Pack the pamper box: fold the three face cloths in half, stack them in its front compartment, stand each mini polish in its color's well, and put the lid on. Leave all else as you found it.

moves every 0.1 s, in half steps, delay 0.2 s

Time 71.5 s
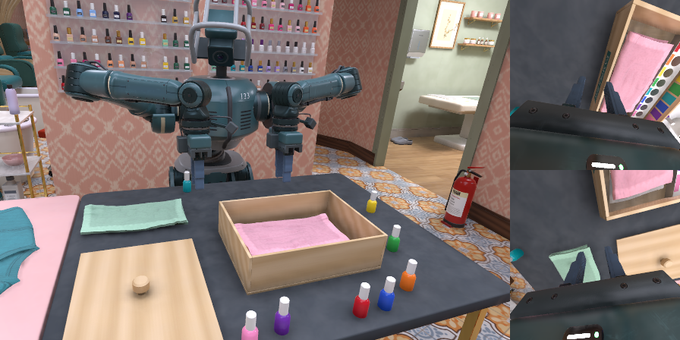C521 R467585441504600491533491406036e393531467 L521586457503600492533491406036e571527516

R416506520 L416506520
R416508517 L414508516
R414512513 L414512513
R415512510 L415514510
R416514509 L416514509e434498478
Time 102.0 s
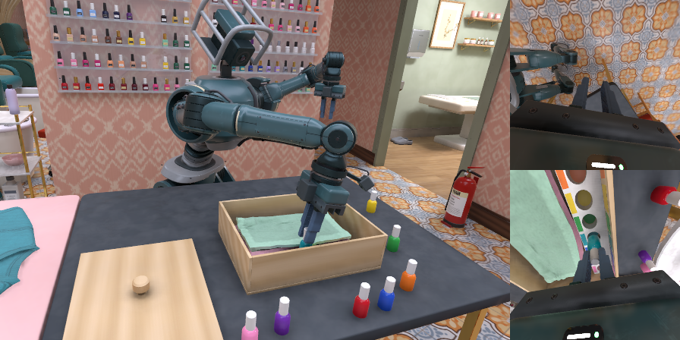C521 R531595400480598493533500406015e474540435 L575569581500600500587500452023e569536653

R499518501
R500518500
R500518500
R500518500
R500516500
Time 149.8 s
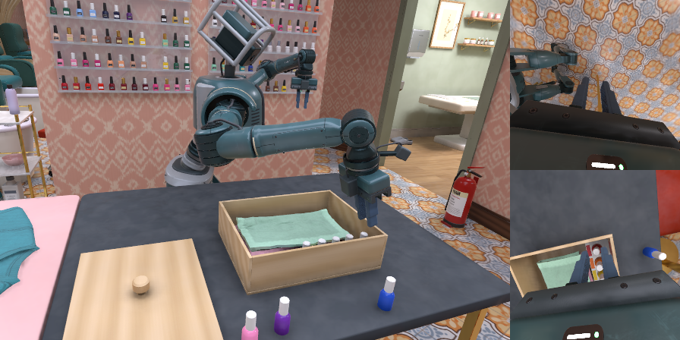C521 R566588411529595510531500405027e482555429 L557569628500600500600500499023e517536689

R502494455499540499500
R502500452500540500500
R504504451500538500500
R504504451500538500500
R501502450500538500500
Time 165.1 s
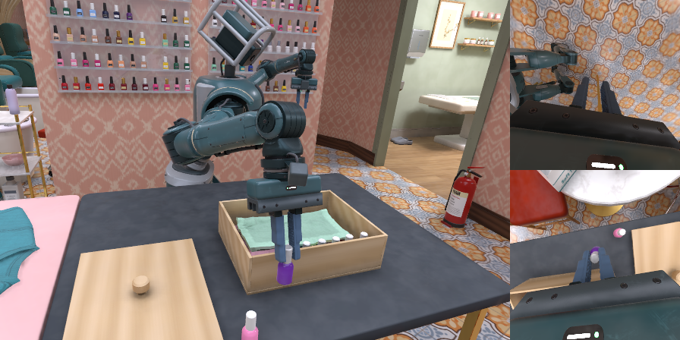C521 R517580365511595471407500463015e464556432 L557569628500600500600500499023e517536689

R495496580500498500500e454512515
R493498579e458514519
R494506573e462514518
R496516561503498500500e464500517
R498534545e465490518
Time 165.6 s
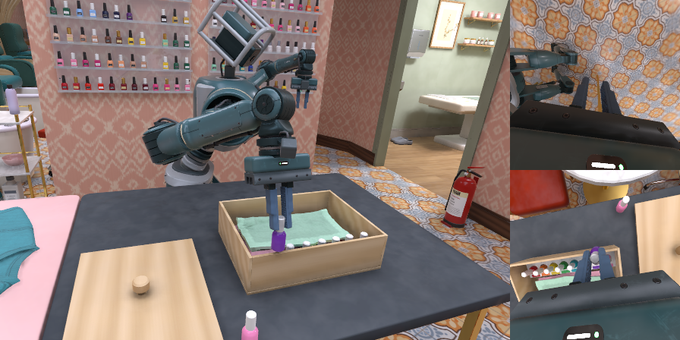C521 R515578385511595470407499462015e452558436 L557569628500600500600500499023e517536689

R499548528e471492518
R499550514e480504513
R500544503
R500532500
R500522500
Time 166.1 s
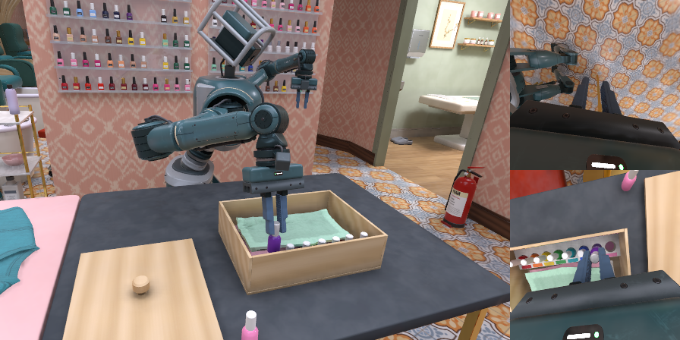C521 R515588394511595471408500462015e444558440 L557569628500600500600500499023e517536689

hold
R500504500
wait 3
R500502497
R502508496
R501514499
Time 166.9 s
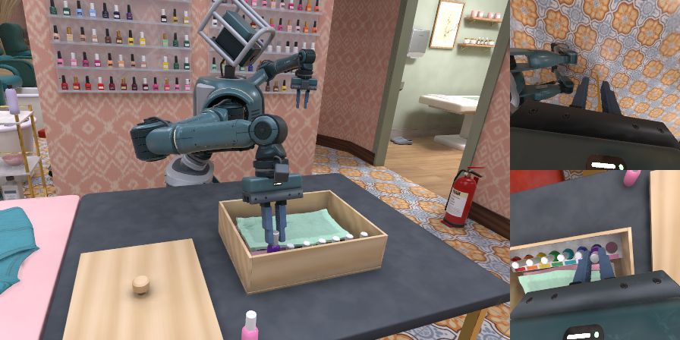C521 R515592394512595471408500462015e443558441 L557569628500600500600500499023e517536689

R500516500
R500518500
R500516500
R500516500
R500516500
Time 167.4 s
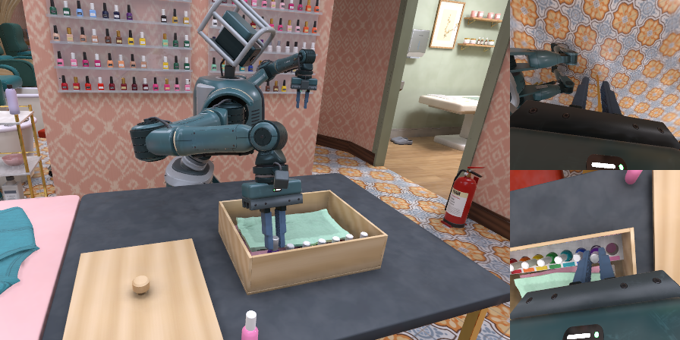C521 R515596393512595472408500462015e442558441 L557569628500600500600500499023e517536689

R500516500
R500514500
R499510501
R500506500
hold
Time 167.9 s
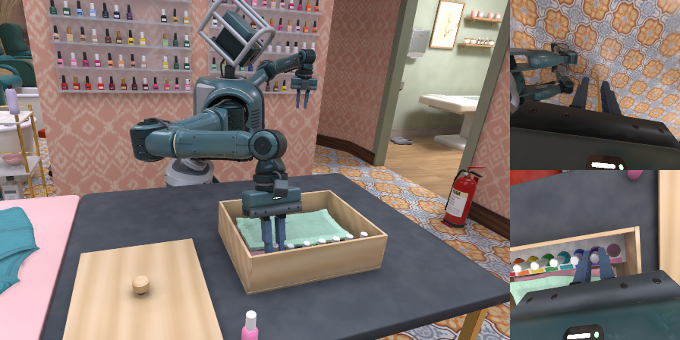C521 R515600393512595471408500462015e442559441 L557569628500600500600500499023e517536689

hold
R500500500
hold
R500500500500500500510
R500500500500500500507
hold
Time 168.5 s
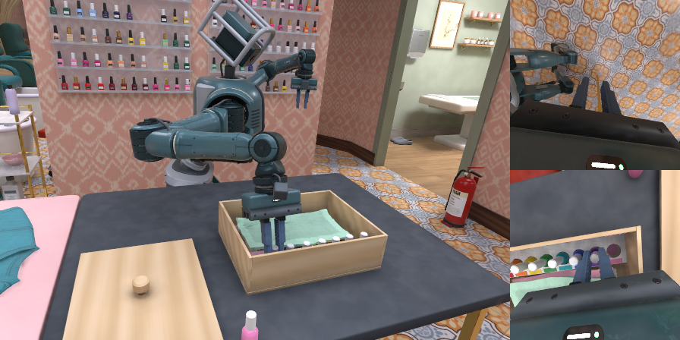C521 R515601393512595471408500462016e442559441 L557569628500600500600500499023e517536689

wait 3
R500498500
R500482500
R500464500e507504496
R500444500
R500436500
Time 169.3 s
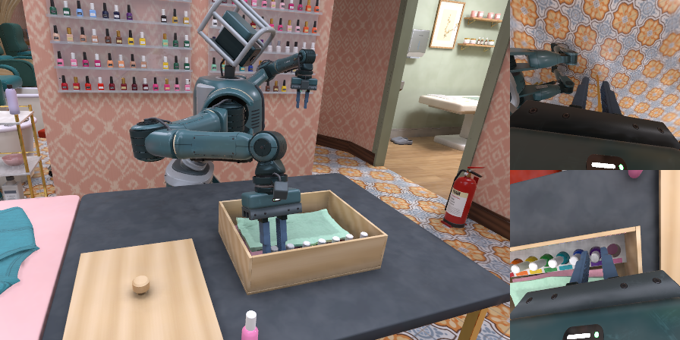C521 R515599393512595471408500462022e442558441 L557569628500600500600500499023e517536689

R500456500
R500484500
hold
hold
R493490474500508500510
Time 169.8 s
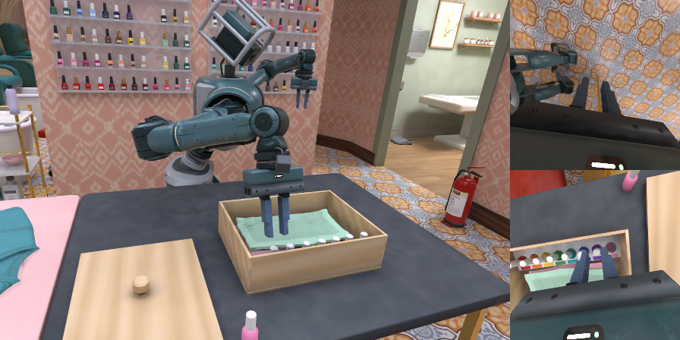C521 R515588393512595471408500462022e444558440 L557569629500600500600500499023e517536689

R487482447500516500500
R483484431500520500500
R481492428500520500500e528498486
R480498424499520499500
R480502421499520499500
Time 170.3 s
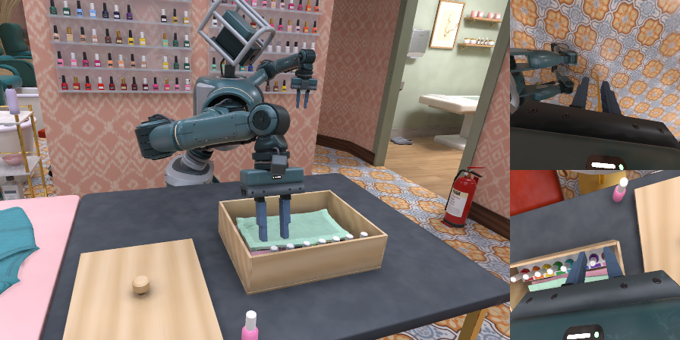C521 R513586384509595471405500470032e447556438 L557569628500600500600500499023e517536689

R478504420499522501500
R480506421499520501500
R481510425499520501500
R482516433499520501500
R486526446499518501500
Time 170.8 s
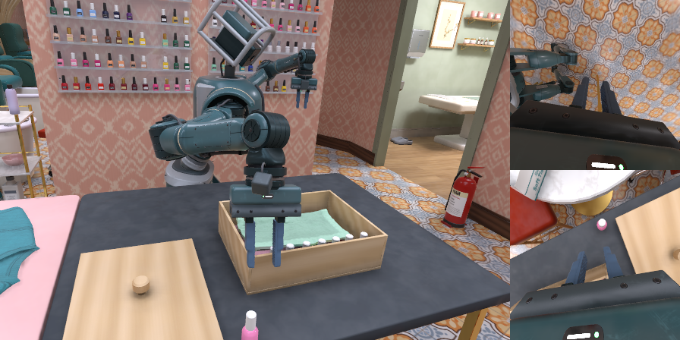C521 R508586364504595470401500488032e457555434 L557569628500600499600500499023e517536689

R491530460497514500500
R494526476497510500500
R496518484500508500500
R498508491500504500500
hold
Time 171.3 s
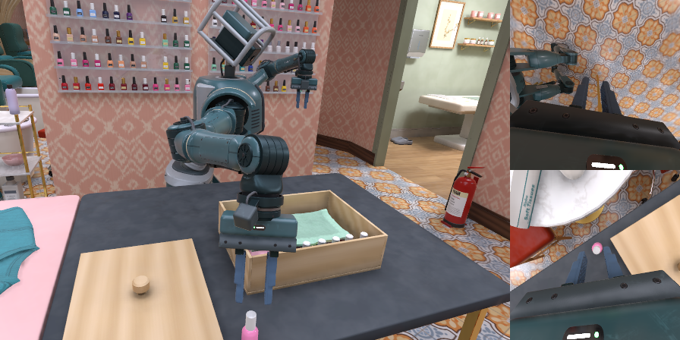C521 R504592351499595469400500503032e466554431 L557569628500600500600500499023e517536689

hold
hold
hold
R500518500
R500534500
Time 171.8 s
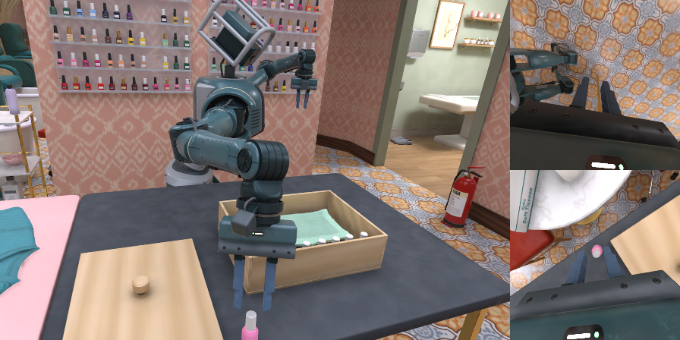C521 R504593350499595469400500504032e467554431 L557569628500600500600500499023e517536689

R500534500e493510501
R500528500
R500524500
R500522500
R500514500
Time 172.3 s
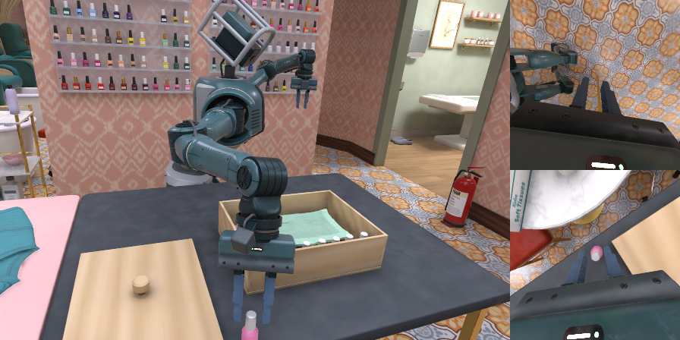C521 R504601350499595469400500504032e466556431 L557569628500600500600500499023e517536689

hold
hold
hold
R500498500500500500496
hold
R500500500500500500496
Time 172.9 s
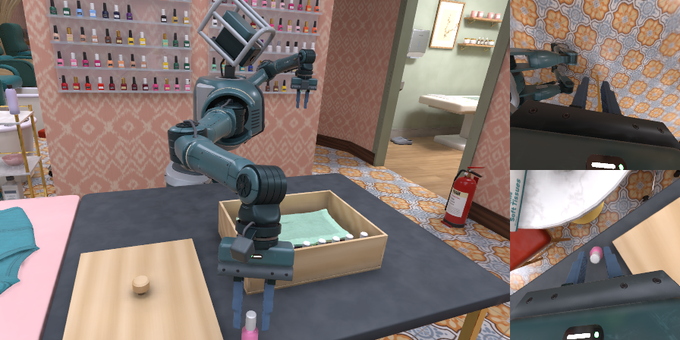C521 R504603350499595469400500505032e466556431 L557569628500600500600500499023e517536689

hold
R500500500500500500496
hold
R500500500500500500496
hold
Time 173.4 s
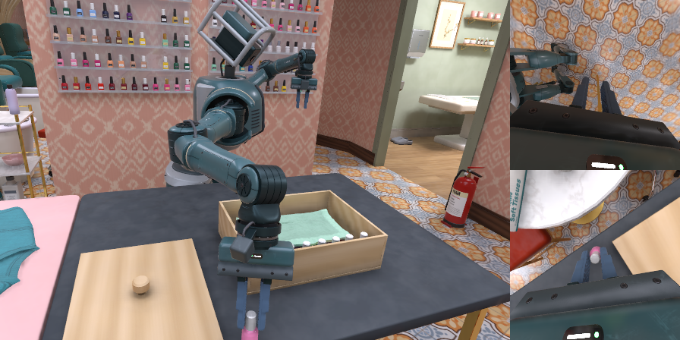C521 R504603350499595469400500505020e466556431 L557569628500600500600500499023e517536689

R500500500500500500496
hold
R500500500500500500496
R500500500500500500505
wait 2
R500468500
R501436501
R501422504500504500500
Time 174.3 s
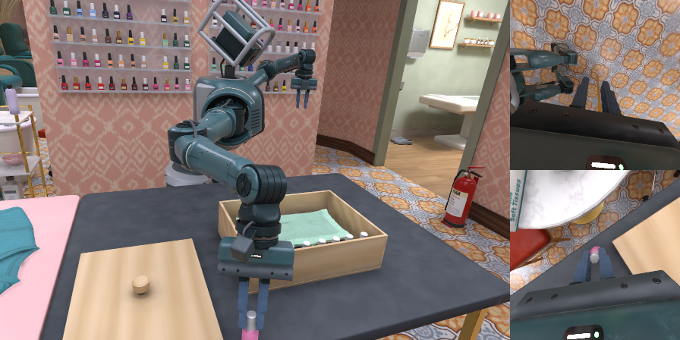C521 R504602350498595469400500505015e466556431 L557569628500600500600500499023e517536689

R500426506500508500500
R501436513500508500500
R502446523500510500500e500500500
R501460537499516501500e486506502
R502474550500524500500e473502506
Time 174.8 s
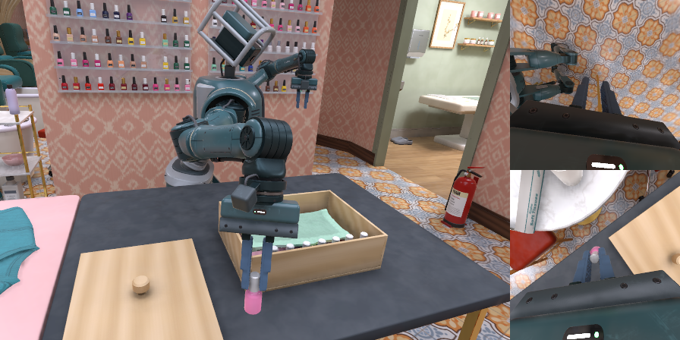C521 R504584352497595470400500509015e468553431 L557569628500600500600500499023e517536689

R503486562500528500500e466502507
R502494571501530499500e463502510
R504498575501530499500e458490514
R504498575501530499500e461478514
R505496577503530500500e465472515
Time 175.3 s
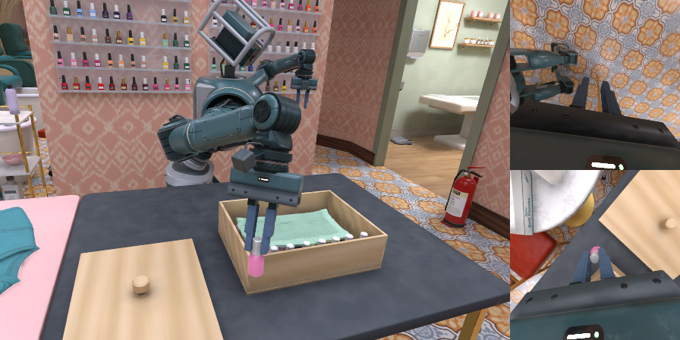C521 R505579367491595470405500531015e461554432 L557569628500600500600500499023e517536689

R505500574503530500500e472468514
R505506568500530500500e477472513
R504516558500528500500e481474512
R502534541501518499500e485474511
R502548526e485478511
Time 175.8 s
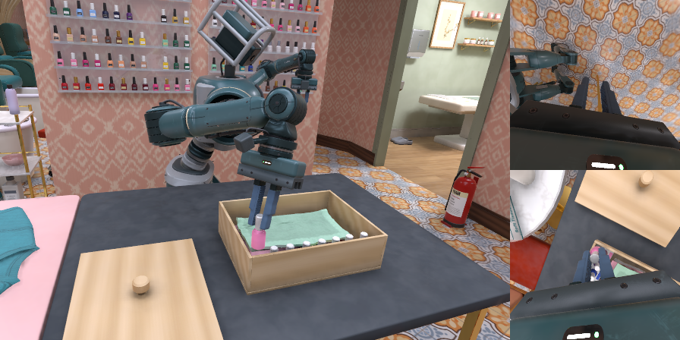C521 R506579386483595473417501555015e453548436 L557569629500600500600500499023e517536689

R501550513e488488508
R501544504
R500532500
R500520500
R500510500
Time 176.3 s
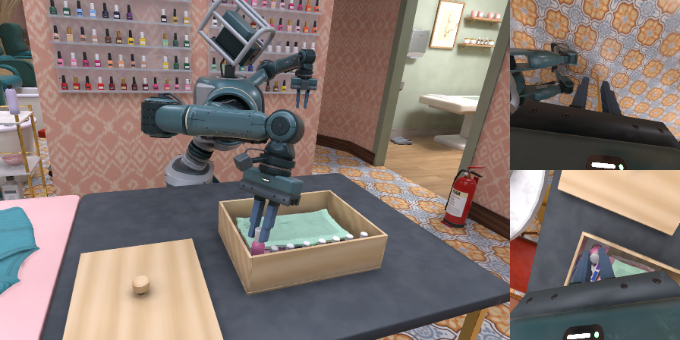C521 R506590391482595475420500560015e449543438 L557569628500600500600500499023e517536689

hold
hold
hold
R499504499
R497508497
R497514497
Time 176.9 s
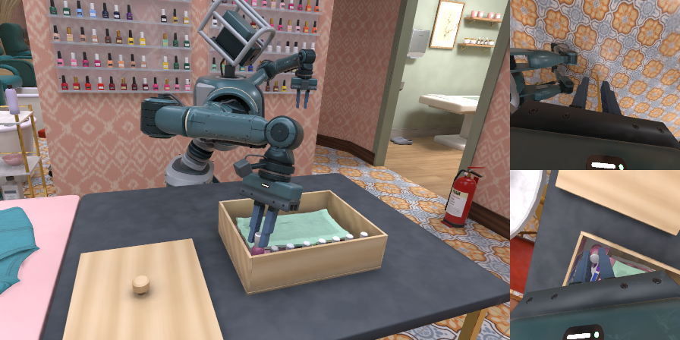C521 R506592391482595475420500560015e449544438 L557569628500600500600500499023e517536689

R499516499
R500518500
R500516500
R500516500
R500516500
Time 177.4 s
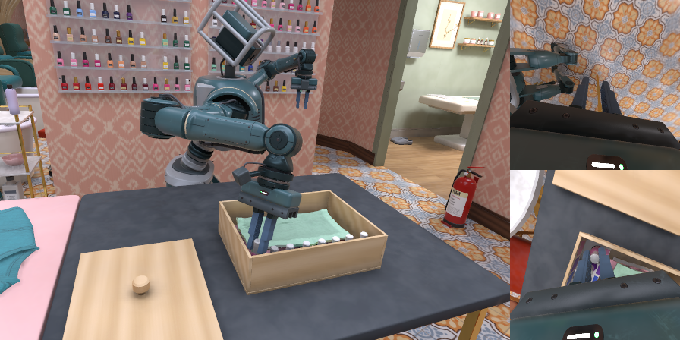C521 R506596390482595475420500560015e449544438 L557569628500600500600500499023e517536689

R500516500
R500516500
R500512500
hold
R500502500
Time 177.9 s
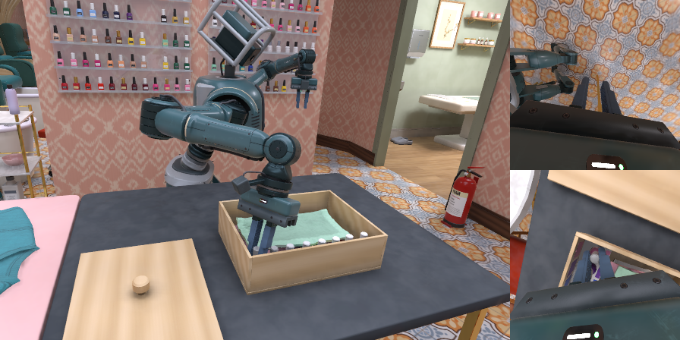C521 R506600390482595475420500560015e449544438 L557569628500600500600500499023e517536689

hold
hold
R500500500501500501510
R500500500500500500507
hold
R500500500500500500500
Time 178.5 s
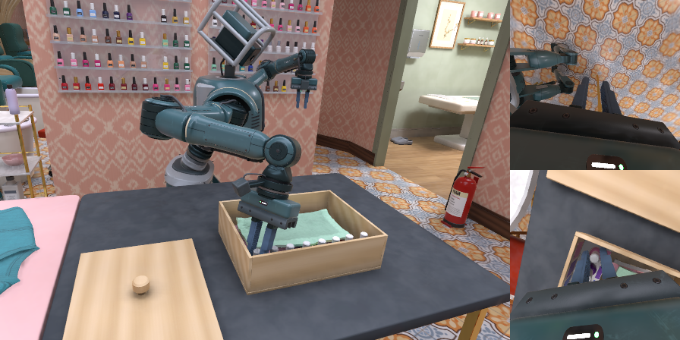C521 R506601390481595475420500560024e449544438 L557569628500600500600500499023e517536689

hold
hold
R500490500
R500474500
R500454500e500500500
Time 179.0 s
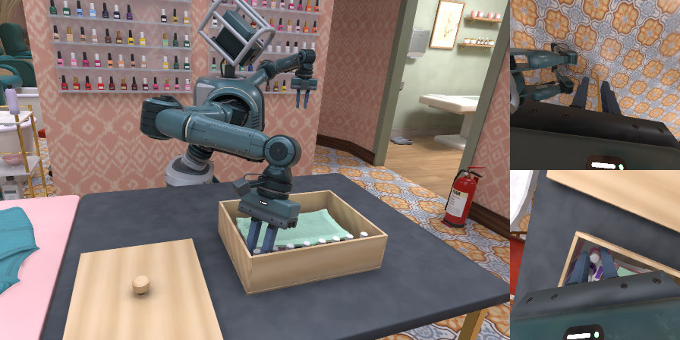C521 R506601390482595475420500560022e449544438 L557569628500600500600500499023e517536689

R500436500
R500444500
R499470501
hold
hold
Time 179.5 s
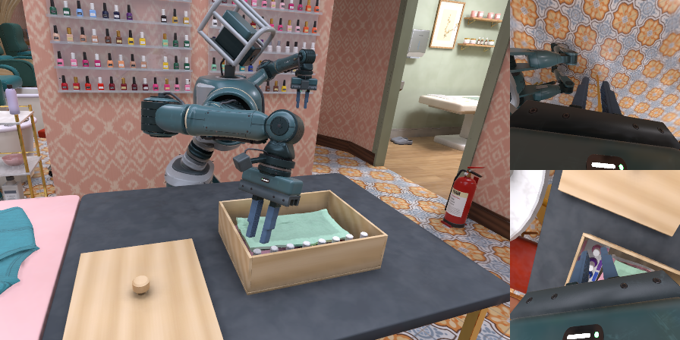C521 R506589390482595475420500560022e449543438 L557569629500600500600500499023e517536689

hold
R468494489506494497526
R433490480510490493500e456502523
R411492473512490492500e448506529
R412500475513488494500e455506528
R412506472513488494500e462510524
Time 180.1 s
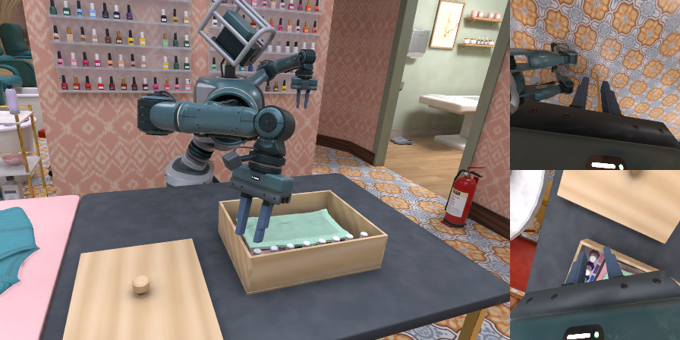C521 R499587388484596478418499557036e445543441 L557569628500600500600500499023e517536689

R409510472513488494500
R406512472512490492500
R408514473513490494500
R413518473513490494500
R420524475513488494500
